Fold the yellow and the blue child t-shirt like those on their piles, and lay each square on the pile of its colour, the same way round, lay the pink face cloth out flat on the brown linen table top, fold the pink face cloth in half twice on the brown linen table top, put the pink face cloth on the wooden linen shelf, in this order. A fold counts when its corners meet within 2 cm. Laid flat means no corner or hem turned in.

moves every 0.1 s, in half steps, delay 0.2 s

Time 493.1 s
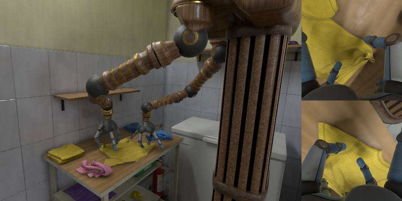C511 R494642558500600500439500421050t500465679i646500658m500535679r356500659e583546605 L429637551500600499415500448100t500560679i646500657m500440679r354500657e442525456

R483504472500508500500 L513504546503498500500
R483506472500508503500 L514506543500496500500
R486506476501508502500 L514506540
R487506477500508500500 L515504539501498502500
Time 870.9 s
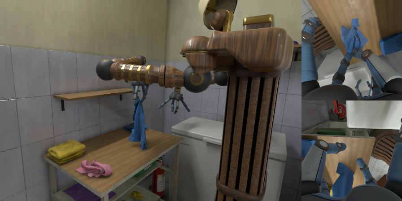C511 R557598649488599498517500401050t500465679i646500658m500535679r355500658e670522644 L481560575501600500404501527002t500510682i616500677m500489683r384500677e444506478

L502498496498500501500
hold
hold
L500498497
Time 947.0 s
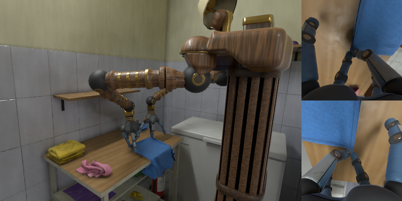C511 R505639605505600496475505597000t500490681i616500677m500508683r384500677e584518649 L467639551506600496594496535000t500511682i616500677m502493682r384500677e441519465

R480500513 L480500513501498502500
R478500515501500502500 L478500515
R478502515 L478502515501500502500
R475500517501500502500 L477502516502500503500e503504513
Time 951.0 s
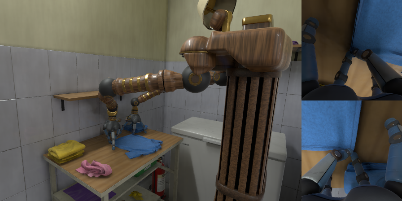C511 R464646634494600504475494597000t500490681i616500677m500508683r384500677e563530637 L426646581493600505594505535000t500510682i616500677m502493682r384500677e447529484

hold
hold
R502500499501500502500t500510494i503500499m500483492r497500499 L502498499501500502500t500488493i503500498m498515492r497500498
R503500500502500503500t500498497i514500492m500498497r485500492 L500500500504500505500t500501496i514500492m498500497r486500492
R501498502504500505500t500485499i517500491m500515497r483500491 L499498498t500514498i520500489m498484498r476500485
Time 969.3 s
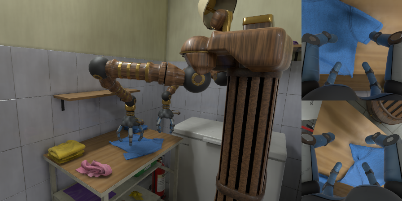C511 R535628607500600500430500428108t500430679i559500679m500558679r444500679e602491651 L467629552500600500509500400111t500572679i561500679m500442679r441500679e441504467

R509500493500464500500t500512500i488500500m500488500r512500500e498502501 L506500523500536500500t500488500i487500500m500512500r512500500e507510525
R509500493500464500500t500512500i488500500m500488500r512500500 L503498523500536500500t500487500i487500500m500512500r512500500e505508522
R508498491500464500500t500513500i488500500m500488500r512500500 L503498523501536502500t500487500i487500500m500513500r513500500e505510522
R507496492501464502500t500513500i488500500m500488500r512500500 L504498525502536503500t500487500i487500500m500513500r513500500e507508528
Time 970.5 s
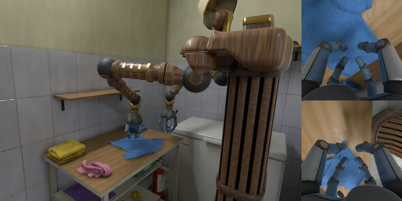C511 R539628603496600498507498400041t500468679i529500679m500528678r472500678e608493653 L470629572492600505432498426046t500535679i530500678m500470678r470500678e446505484

R504498492500468503500t500501499i497500499m500497499r503500499 L510500535502532506500i499500500m500501500
R504498492500468503500t500499502i504500502m500503502r497500502 L510498535503530508500t500498500i496500499m500504499r504500499e512500528
R504498492498470501500t500501500i499500500m500499500r501500500e507508502 L510498533503530508500t500499501i501500501m500499501r499500501e511500530
R504498492498472501500t500504499i494500498m500495498r505500498e519524508 L510500533502528506500t500499500i499500500m500501500r501500500e512504528
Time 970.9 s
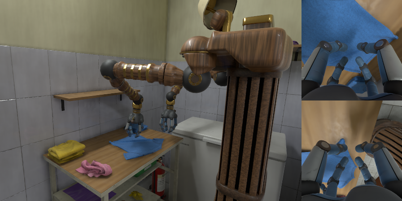C511 R540628602494600496532498405037t500470678i527500678m500527678r473500678e608491652 L472629581489599508416495445043t500533678i529500678m500471678r470500678e449505491

R504500492500472503500t500501500i502500500m500502500r498500500e512516506 L510500533504526505500t500496498i496500498m500504498r505500498
R502500493500474503500t500499501m500503501r497500501e501502502 L509500531504526505500t500499500i502500501m500498501r498500501
R501498492500476503500m500505502 L510500528502524506500i503500501m500497501
R501498492500478503500 L508498527502522506500r496500502
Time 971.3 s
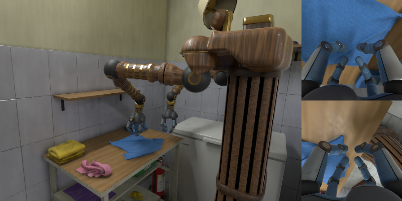C511 R540628601494600494551498414036t500471678i527500678m500527678r473500678e610493653 L474630589487598513407493464037t500530677i526500677m500473677r473500677e451506496

R502498493498480501500 L510498525502520503500
R502498496498482501500 L509500524502518503500
R502498496500484503500 L506500521502516503500
R502498496501490502500
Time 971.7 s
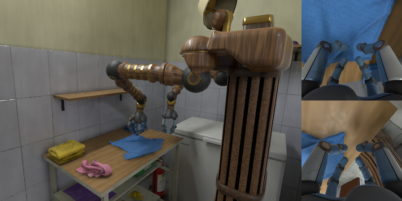C511 R541628600494599492564498423040t500470679i530500678m500529679r471500678e610492653 L475630595486598516403490479042t500531679i530500679m500469679r470500679e453507500

L503498500
hold
hold
hold
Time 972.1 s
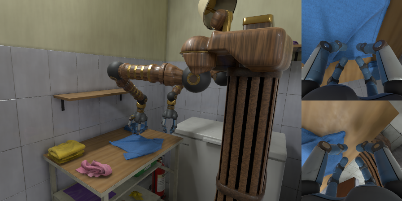C511 R541628599493599492568499426040t500470679i530500678m500529679r471500678e610491653 L476630597486598517402489483042t500531679i530500679m500469679r470500679e454507501

hold
hold
L499498496
hold
L500498497500502500500
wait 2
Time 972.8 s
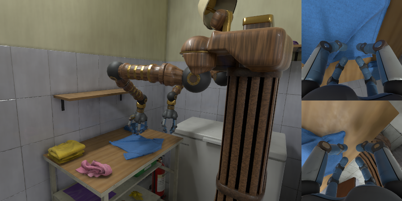C511 R541628599493599492568499426040t500470679i530500678m500529679r471500678e610491653 L476630597486598517402489483042t500531679i530500679m500469679r470500679e454507501

B503500500
B510500500
B520500500
B528500501
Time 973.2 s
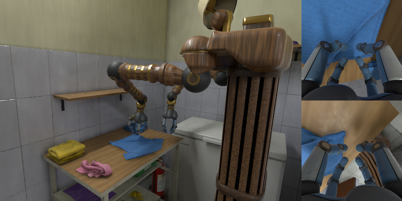C511 R540627600493599492568499426040t500470679i530500678m500529679r471500678e609491654 L475630597486598517402489484042t500531679i530500679m500469679r470500679e452507502

R496502501499500498500 B532500501
B530500501
B522500501
B511500500
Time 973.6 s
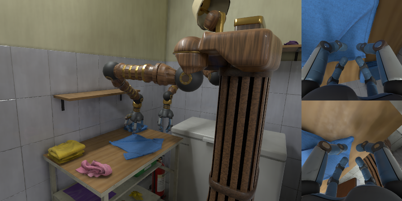C511 R529628607494599492568498426040t500470679i530500678m500529679r471500678e597491661 L464630605487598516402489483042t500531679i530500679m500469679r470500679e442507509

hold
hold
hold
hold
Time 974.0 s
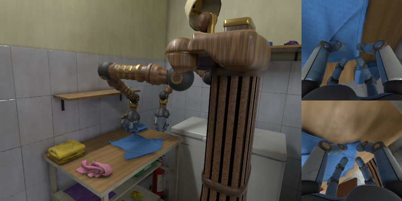C511 R526627609494599492568498426040t500470679i530500678m500529679r471500678e596491663 L462630607487598517402489483042t500531679i530500679m500469679r470500679e439507511

hold
hold
hold
hold
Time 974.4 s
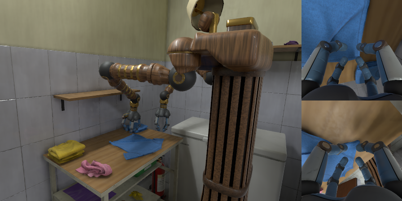C511 R526628610494599492568498426040t500470679i530500678m500529679r471500678e595491663 L461630607487598516402489483042t500531679i530500679m500469679r470500679e440507511

hold
L502500499
R495504494502498499500 L501506507499500498500
R491508492 L504510515495500497500
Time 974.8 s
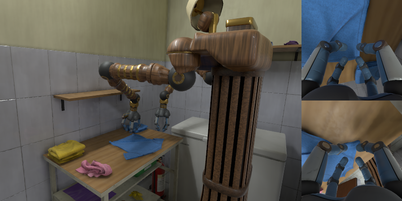C511 R526628609494599492568498426040t500470679i530500678m500529679r471500678e596491663 L462630607486598517402489483042t500531679i530500679m500469679r470500679e440507511

R488508492503496498500 L506512521493500495500
R487508490503494498500 L507514525493500495500
R487510487504494499500 L509516524495500494500
R489510489506496498500 L506516523495500494500
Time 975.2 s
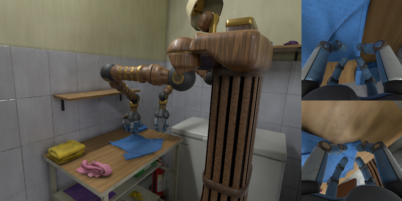C511 R524629608495600493570498428040t500470679i530500678m500529679r471500678e590493663 L462633611489599513402492484042t500531679i530500679m500469679r470500679e442512516

R489510489505496496500 L506516523493500495500
R489510489505494496500 L507518522492498493500
R490512490505492496500 L506518521492498493500e527532535
R492512493506494498500 L502518516492500493500e526526530
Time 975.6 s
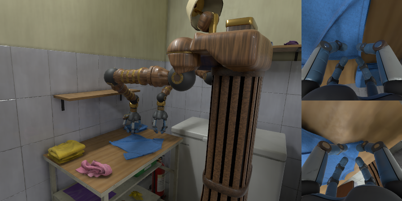C511 R522632607498600496572499431040t500470679i530500678m500529679r471500678e583496662 L464637616494600507401495484042t500531679i530500679m500469679r470500679e447519522

R495510494504494499500 L503516508493500495500e521528524
R499510496503496498500 L502516503495500497500
R501510494 L500518500498500497500
R500508497 L500520497
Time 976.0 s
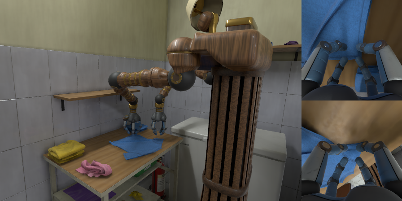C511 R520635606500600499576500434040t500470679i530500678m500529679r471500678e578498661 L465641619499600501401500484042t500531679i530500679m500469679r470500679e451524527

R500508497 L502520496
R500508497 L500516497
R500508497 L500512497
R500508497 L500508497
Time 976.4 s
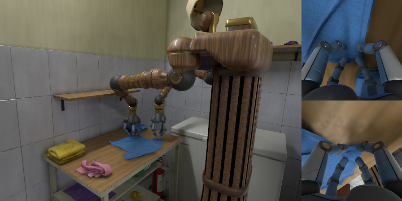C511 R520637605500600500576499435040t500470679i530500678m500529679r471500678e577500661 L465646620501600500401501484042t500531679i530500679m500469679r470500679e452528527

R500510497 L500502500
R502510499 L500498503
R502512499 L499500506
R500512497 L496498508
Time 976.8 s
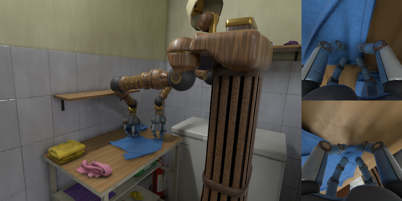C511 R520640606500600500576500435040t500470679i530500678m500529679r471500678e577502661 L465647620500600500401500484042t500531679i530500679m500469679r470500679e452529527

R502510496 L496498508
R500510497e508528504 L495500507
R500510497e515536506 L497498505
R500508497e515530506 L498498504
